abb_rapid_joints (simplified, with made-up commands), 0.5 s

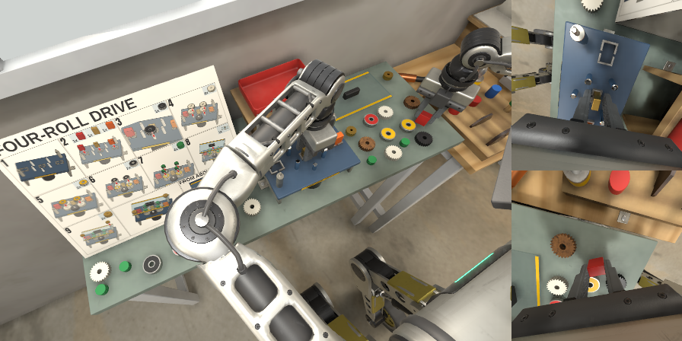R joints 94 74 -92 111 -89 91 -74, 394 -344 30, 1 0 -100, -93 -36 0, 27. L joints 104 17 -95 88 102 -90 155, 449 23 89, 1 0 -100, 99 -10 1, 22. Torso joints 324. Camera 211 267 624, 42 -20 -89, -51 -86 -4
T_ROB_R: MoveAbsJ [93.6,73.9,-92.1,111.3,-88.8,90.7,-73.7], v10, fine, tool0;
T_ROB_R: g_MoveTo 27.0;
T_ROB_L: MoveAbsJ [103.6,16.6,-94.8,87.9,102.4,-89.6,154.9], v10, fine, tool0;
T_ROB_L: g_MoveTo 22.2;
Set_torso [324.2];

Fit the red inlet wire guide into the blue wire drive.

T_ROB_R: MoveAbsJ [97.5,70.2,-88.7,111.4,-84.8,96.6,-72.9], v100, fine, tool0;
T_ROB_R: g_MoveTo 0.4;
T_ROB_L: MoveAbsJ [107.5,19.8,-93.0,88.9,105.8,-93.1,149.9], v100, fine, tool0;
T_ROB_L: g_MoveTo 27.2;
Set_torso [322.4];
